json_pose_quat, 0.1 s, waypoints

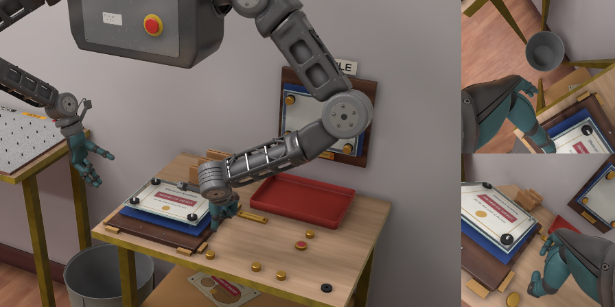R 20 -170 66, -2 2 -100, 99 10 -2, 23, tips 17 21 106, 17 73 108, 6 44 74, -10 40 66. L 89 241 94, 0 -87 -50, 0 -50 87, 96, tips 15 12 123, 24 -106 124, 6 -106 125, -10 -41 66. Base. Camera -1231 -764 1025, 80 36 -47, 42 -91 1
{"right": {"position": [0.020, -0.170, 0.066], "rotation": [0.017, -0.670, -0.742, -0.001], "gripper": 0.023, "thumb": [0.017, 0.021, 0.106], "index": [0.017, 0.073, 0.108], "middle": [0.006, 0.044, 0.074], "ring": [-0.010, 0.040, 0.066]}, "left": {"position": [0.089, 0.241, 0.094], "rotation": [0.500, 0.866, -0.002, -0.002], "gripper": 0.096, "thumb": [0.015, 0.012, 0.123], "index": [0.024, -0.106, 0.124], "middle": [0.006, -0.106, 0.125], "ring": [-0.010, -0.041, 0.066]}, "base": [0.000, 0.000, 0.000]}

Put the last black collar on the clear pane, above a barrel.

{"right": {"position": [0.013, -0.251, 0.066], "rotation": [0.013, -0.633, -0.774, -0.002], "gripper": 0.022, "thumb": [0.017, 0.020, 0.106], "index": [0.017, 0.074, 0.108], "ring": [-0.010, 0.041, 0.065]}, "left": {"position": [0.088, 0.240, 0.094], "index": [0.024, -0.106, 0.125], "ring": [-0.010, -0.040, 0.065]}, "base": [0.000, 0.000, 0.001]}
